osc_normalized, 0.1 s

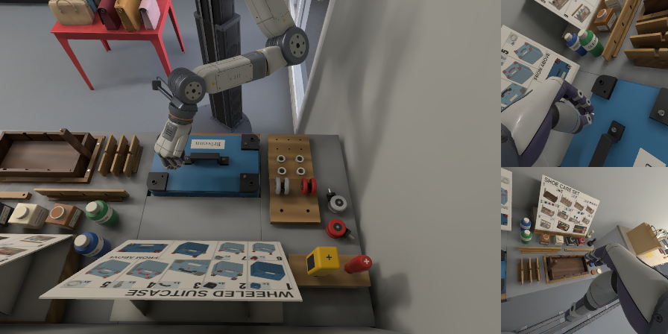R 446 68 466, 0 0 -100, 100 0 0, 96, tips 15 -12 123, 21 106 124, 4 106 125, -13 107 122, -28 104 102. L 458 374 98, -1 10 -99, -100 -7 1, 1, tips 16 -38 124, 24 -53 126, 6 -55 126, -10 -41 64, -22 -40 57. Base. Camera 618 762 723, -38 -30 -87, -63 78 1

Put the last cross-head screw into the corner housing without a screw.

[0.000, 0.000, 0.000, 0.000, 0.000, 0.000, -1.00, 0.000, 0.000, 0.000, 0.000, 0.000, 0.000, 0.000, 0.000, 0.000, 0.000, 0.000, 0.000, 0.000, 0.000, 0.000, 0.029, -0.020, -0.035, -0.003, 0.000, -0.032, 1.00, 0.000, 0.000, 0.000, 0.000, 0.000, 0.000, 0.000, 0.000, 0.000, 0.000, 0.000, 0.000, 0.000, 0.000, 0.000, 0.000, 0.000, 0.000]
